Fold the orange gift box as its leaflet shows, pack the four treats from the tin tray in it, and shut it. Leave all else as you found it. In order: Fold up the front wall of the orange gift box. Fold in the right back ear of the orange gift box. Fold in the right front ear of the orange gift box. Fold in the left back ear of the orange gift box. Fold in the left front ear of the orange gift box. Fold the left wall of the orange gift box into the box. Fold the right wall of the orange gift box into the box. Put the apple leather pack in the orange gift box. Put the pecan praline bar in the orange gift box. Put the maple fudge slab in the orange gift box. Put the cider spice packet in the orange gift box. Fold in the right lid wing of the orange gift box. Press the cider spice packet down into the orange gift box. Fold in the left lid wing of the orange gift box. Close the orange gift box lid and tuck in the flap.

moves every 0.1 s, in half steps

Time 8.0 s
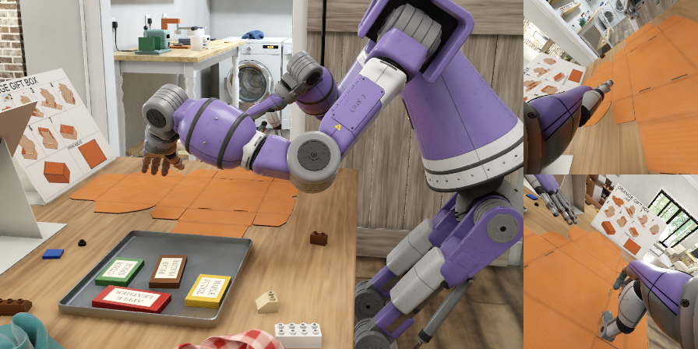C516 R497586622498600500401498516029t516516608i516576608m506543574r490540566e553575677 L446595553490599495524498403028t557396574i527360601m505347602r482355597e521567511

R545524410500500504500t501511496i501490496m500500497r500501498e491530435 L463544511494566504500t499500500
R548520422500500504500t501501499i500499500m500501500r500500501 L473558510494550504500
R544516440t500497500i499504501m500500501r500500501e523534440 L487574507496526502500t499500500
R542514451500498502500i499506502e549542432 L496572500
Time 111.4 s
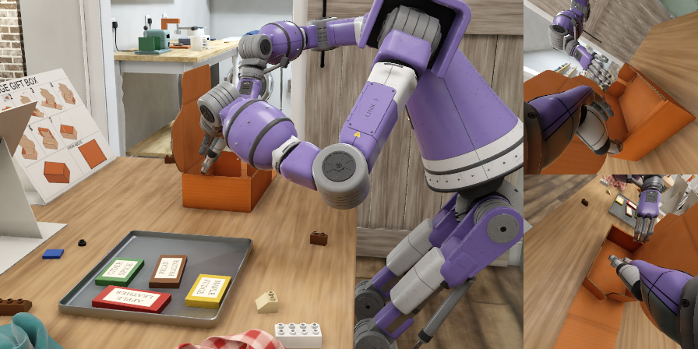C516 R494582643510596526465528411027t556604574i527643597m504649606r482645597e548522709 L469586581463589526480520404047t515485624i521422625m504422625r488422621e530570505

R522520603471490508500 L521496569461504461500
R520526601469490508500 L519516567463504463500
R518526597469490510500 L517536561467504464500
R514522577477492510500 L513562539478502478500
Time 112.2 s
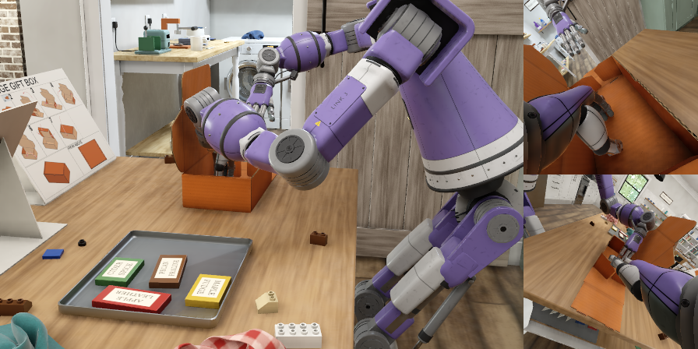C516 R500589674498600492474491404029t556604574i527643597m504653602r482645597e573523716 L476606598499600493478493403047t515485624i521422625m504422625r488422621e516570526

L500530500
L500518498
Li500498501m500498501
Lm500497501
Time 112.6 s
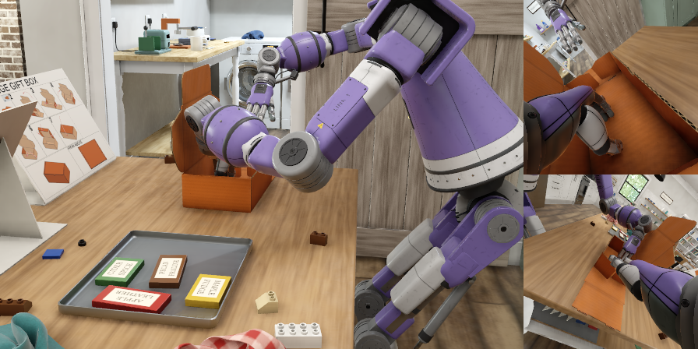C516 R500589674498600492474492404029t556604574i527643597m504653602r482645597e573523716 L476608598498600495478494403045t515485624i521424624m504425625r488422621e517571526

hold
Li499496501m500496501
hold
Li499495501m500495501
R496502500 Li499495502
hold
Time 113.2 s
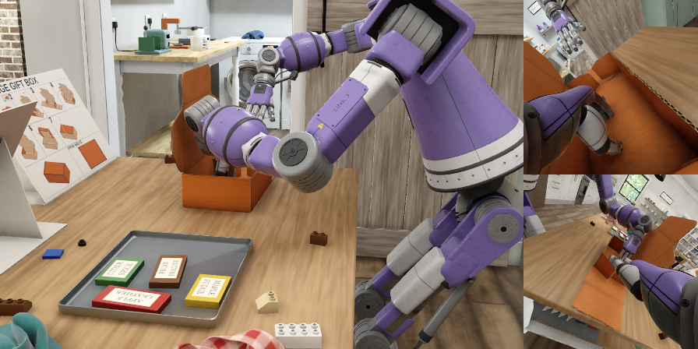C516 R500589674498600492474492404029t556604574i527643597m504653602r482645597e572524716 L476608598499600495478495403046t515485624i521424625m504422625r488422621e517571526

Lm500496502
Li499494501
Li499493501
Rt503498501i500499502
Rt518481511i498491510m500494506r501498502 Li499492501m500498501
Rt521452530i496479519m500481515r502489511
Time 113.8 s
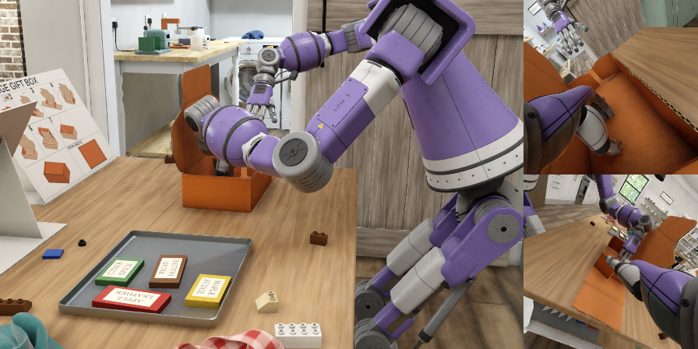C516 R500589674498600492474492404035t567594581i526638603m504649606r483644599e572524716 L476608598499600495478495403047t515485624i521424626m504421626r488422621e517571526

Rt500425543i495471522m500467519r503481516 Li499492500
Rt457411539i496473517m500465515r504475517 Li499491500
Rt441430521i498482509m500476508r503478512 Lm500499500
Rt459461505m500486503r502483508 Lm500499501
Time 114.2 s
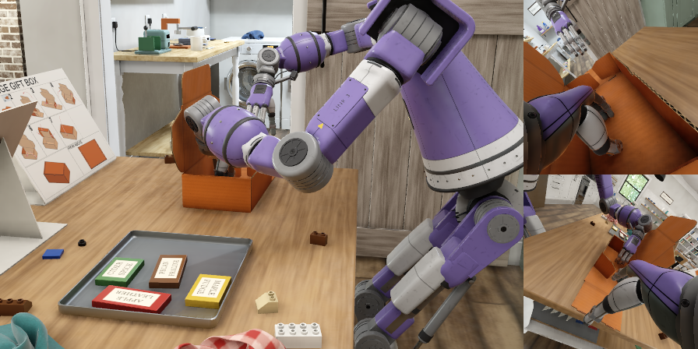C516 R500589674498600492474492404095t528499626i521607624m504611624r487616619e572524716 L476608598499600495478495403047t515485624i521424625m504421625r488422621e517571526

Rt482481497r501489504 Li499491501m500500501
Rt492492497 Li499490500
R498500500t494501500i500495501m500497500r500495501
R501498488504518494500t496510501i500488502m500492501r500492500
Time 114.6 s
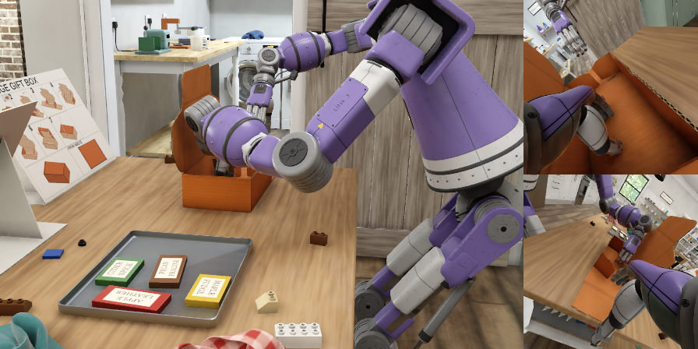C516 R500589674499600492473492404096t516490624i521602625m504605625r488606622e572524716 L476608598498600495478495403048t515485624i521422625m504421625r488422621e517571526

R506496471509542487500t498515501i500484501m500487500r500488500 Li500491501m500501501
R509496461511556483500t500513500i500487500m500488500r500489500
R507494459511558481500t500510500i500496500m500488500r500488500
R505494461511558481500t500504500i500496500m500495500r500495500e496488500 Lm499501501
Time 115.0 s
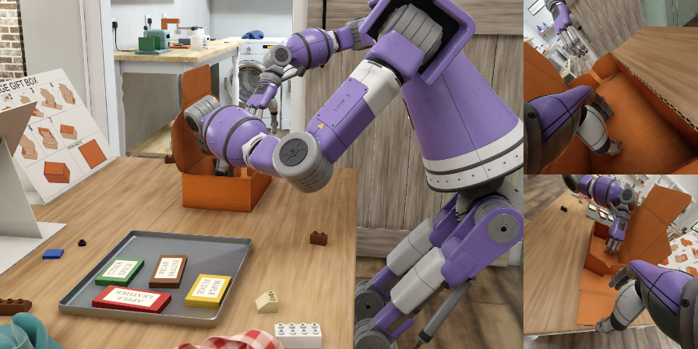C516 R502588666510600499438505422068t515507625i521589625m504590625r488591622e575522717 L476608598498600495478495403048t515485624i521422625m504421625r488422621e517571526

R507496459513560481500t500503500m500495500r500495500 Lm499502501
R507494461513558483500t500505500i500497500m500499500r500496500
R507496461511558481500t500500499r500499500
R505496463511558481500t500505500i500497500m500498500r500498500 Li501491501
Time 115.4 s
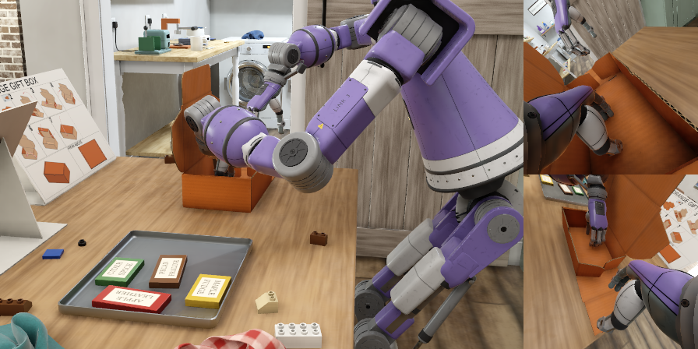C516 R505587658523597501413521456062t515509624i521585626m504588625r488587622e572521716 L476608598498600495478495403048t515485624i520422625m504421625r488422621e517571526

R507496461513558481500t500498500i500500499
R507496463513558483500i500501500 Lm499502501
R507498463511558483500
R507516463509554491500
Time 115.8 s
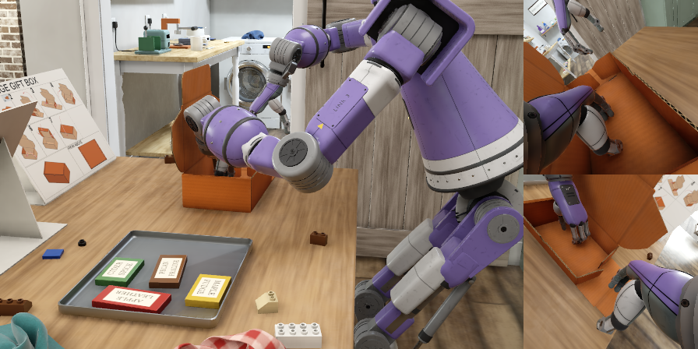C516 R507586650534594496406534497063t515508624i521586625m504586625r488586622e560524713 L476608598498600495478495403047t515485624i521422626m504422626r488422621e517571526

R505542463510548501500e446528474
R504566468509530513500 Lm500502500
R500578472506512524500 Li501491500
R497558464504502520500
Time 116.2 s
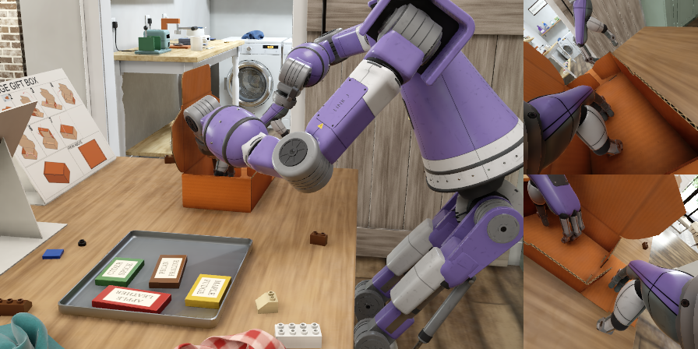C516 R507600643523597496404523517063t515508624i521586625m504586625r488586622e552532709 L476608598498600495478495403047t515485624i521422625m504422625r488422621e517571526

R492528454501500510500
R488508451
R488502449e453516465
R488500449500498500500e451512464
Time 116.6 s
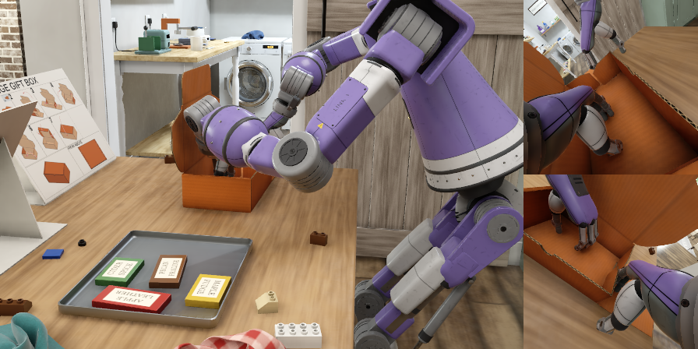C516 R505601633521598496404521517063t515508624i521586625m504586625r488586622e544538702 L476608598498600495478495403047t515485624i521422625m504422625r488422621e517571526

R486500449
R486502449i500499500 Lm500501500
R488500451
R491502465500500500500
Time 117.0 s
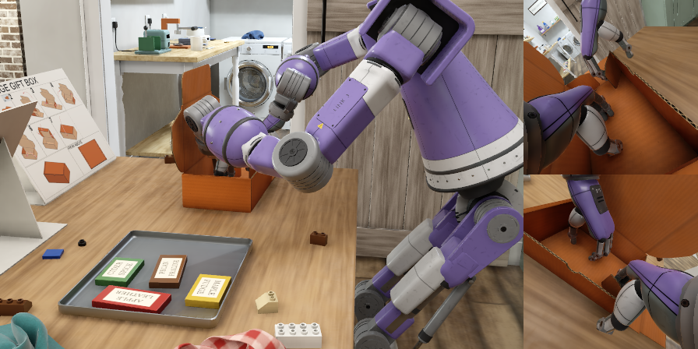C516 R503601621520598496404521516063t515508624i521586625m504586625r488586622e535542694 L476608598498600495478495403047t515485624i521422625m504423625r488422621e517571526

Li500492501
hold
hold
R498500496t500502500i500498500m500498500r500498500
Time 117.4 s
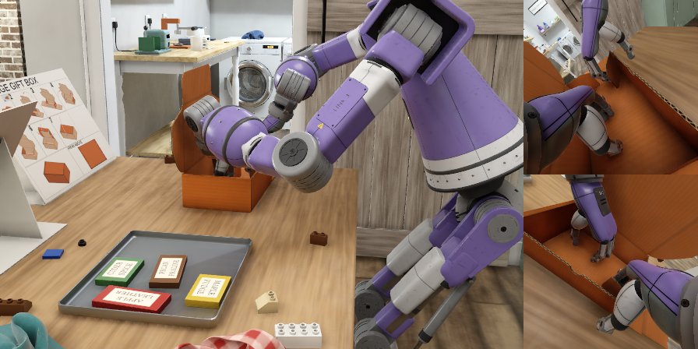C516 R502601621520598496404521517063t515508624i521585625m504586625r488586622e533542692 L476608598499600495478495403047t515485624i521422625m504423625r488422621e517571526

R497500490t500505500i500495500m500495500r500495500 Lm500500501
R495500488i501500500
R495500488t500505500i500502500m500495500r500495500
R495500488t500504500m500495500r500495500 Li499493501m500499500
